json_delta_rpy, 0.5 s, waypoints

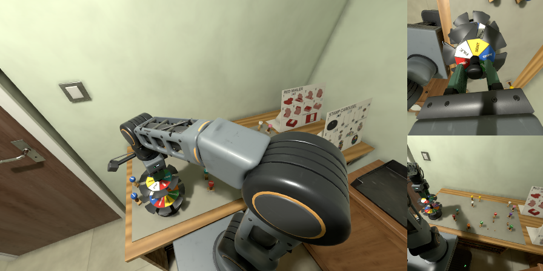R 339 186 257, 0 1 -100, 96 27 1, 38. Base. Camera 18 136 674, 70 -27 -66, -37 -93 0

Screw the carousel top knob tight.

{"arm": {"position": {"x": -0.4, "y": -0.3, "z": -0.1}, "rotation": {"roll": -0.6, "pitch": -0.1, "yaw": 62.7}}}
